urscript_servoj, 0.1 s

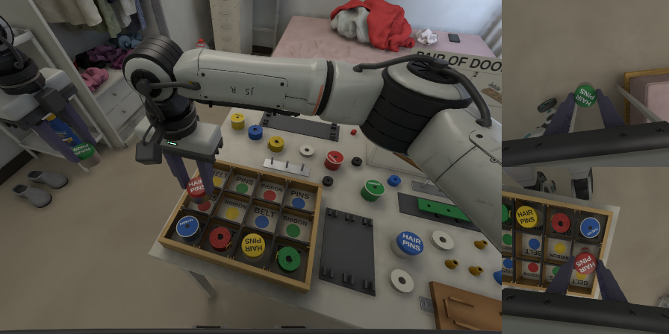R joints 86 -8 -86 75 -95 93 98, 410 116 102, 0 0 -100, 27 96 0, 46. L joints 102 60 -106 83 -83 86 -82, 504 403 114, -1 0 -100, 97 -26 -1, 46. Torso joints 301. Base. Head 0 52. Camera 145 0 503, 62 0 -79, 0 -100 0
servoj([1.5024, -0.1378, -1.5039, 1.3145, -1.6546, 1.6272, 1.7168]) # right
rq_move(164) # right
servoj([1.7756, 1.0387, -1.8444, 1.4495, -1.4567, 1.4937, -1.4389]) # left
rq_move(164) # left
set_torso([0.301])
set_base([0.000, 0.000, 0.0000])
set_head([0.0009, 0.9067])

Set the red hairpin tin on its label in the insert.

servoj([1.4683, -0.1373, -1.5349, 1.3051, -1.6823, 1.5915, 1.7090]) # right
rq_move(173) # right
rq_move(174) # left
set_base([0.000, 0.000, 0.0004])
